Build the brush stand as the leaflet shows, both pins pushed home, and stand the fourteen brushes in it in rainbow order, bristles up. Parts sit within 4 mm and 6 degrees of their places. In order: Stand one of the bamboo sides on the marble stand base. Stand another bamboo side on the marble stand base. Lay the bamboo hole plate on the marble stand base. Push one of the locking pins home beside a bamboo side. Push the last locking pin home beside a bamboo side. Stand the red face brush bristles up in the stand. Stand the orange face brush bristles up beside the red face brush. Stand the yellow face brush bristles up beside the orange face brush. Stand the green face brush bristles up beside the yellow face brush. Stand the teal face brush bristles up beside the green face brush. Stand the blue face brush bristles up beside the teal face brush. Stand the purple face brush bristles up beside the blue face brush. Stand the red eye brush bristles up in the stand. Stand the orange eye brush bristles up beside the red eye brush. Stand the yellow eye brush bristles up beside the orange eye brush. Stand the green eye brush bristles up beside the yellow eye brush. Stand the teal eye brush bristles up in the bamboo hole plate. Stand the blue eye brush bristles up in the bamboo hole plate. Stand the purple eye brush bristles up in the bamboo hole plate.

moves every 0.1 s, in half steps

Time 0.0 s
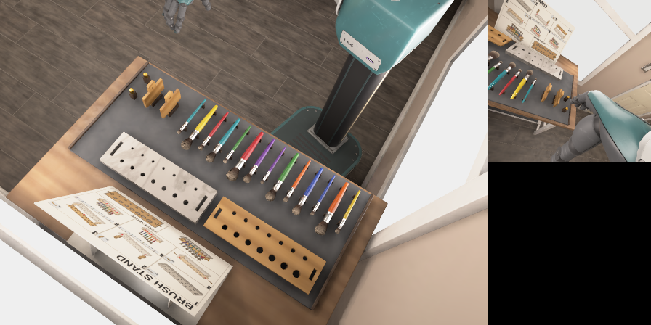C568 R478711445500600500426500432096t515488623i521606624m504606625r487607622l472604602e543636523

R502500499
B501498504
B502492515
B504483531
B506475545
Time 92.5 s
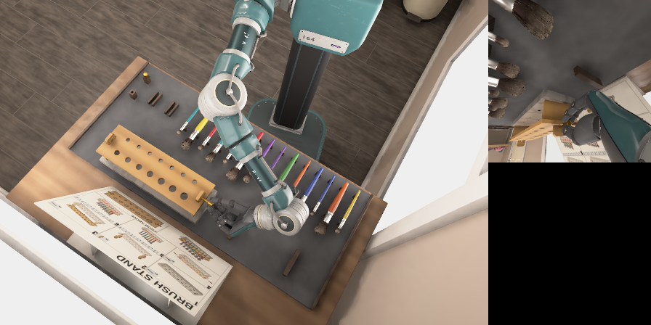C568 R495750321411503546482591461003t515537624i524553625m507559625r490543556l478542551e501693369

R497500505501500504500
R494500506502500506500
R494502506504500505500t499509497i501500500m499492496
R496500506
R497500505501500502500m499491496
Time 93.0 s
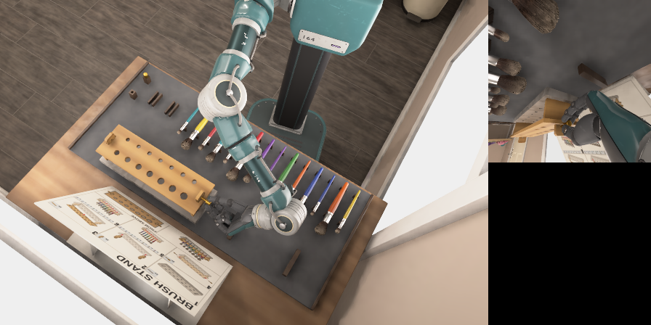C568 R493750322411499546479591463004t515537624i524553625m506559625r490543556l478542551e500694369

Ri499500500
hold
hold
R497498503t499510497i500499500m499490496
R494498506
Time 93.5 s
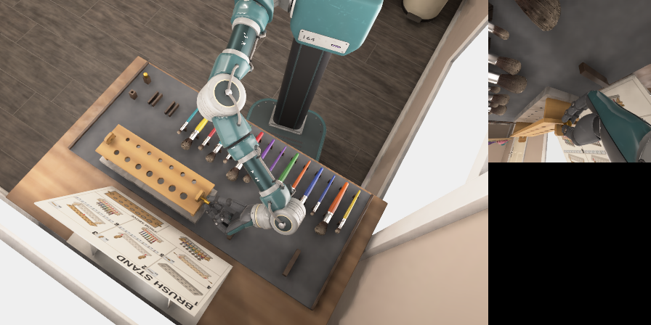C568 R492750323411498546479591463004t515537624i524553625m506559625r490543556l478542551e500694369

R494498506
R494498506t500511496
R496498506
R497498505t500509498m500493497
Rt500503499m500498499
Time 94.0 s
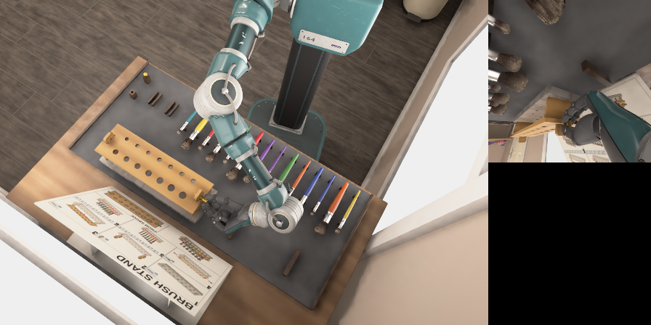C568 R491750324411498546479591463004t515537625i524553625m505558625r490543556l478542551e498693370

Rt500499500i500501500m500501500
Rt500499500i500502500m500501500
Rt500498500i500503500m500502500
Rt500498500i500504501m500502500
Rt500495500i500509501m500505500r500499501l500499501
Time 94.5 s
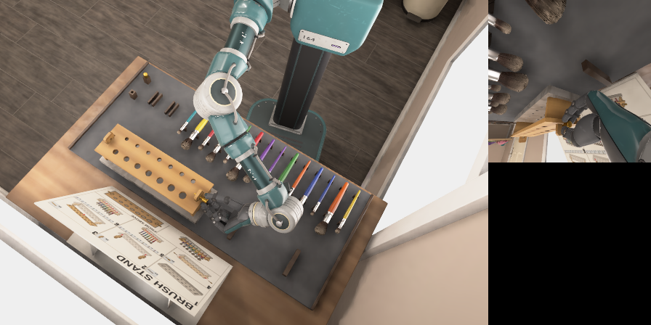C568 R491750324411498546479591463008t515534625i523554625m505561626r490543556l478542551e498693370

R497500503i501511501r500500503
Ri501512501m501502500r500499504l501498505
Ri500504500r500498507l501499504
Ri500499500
Rm501502501r500499505l500500502
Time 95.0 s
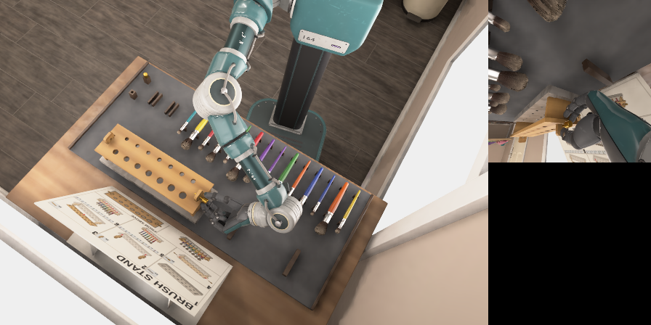C568 R490750324411498546479591463018t515530625i524564625m506563625r490540564l479540556e497693370

Rm501503501r500500502
Rr500500502l500500502
hold
Rm500503502l500500502
hold
R501498502
R504498501m500504502l501500501
R508498497t500497500i500503500m499507501
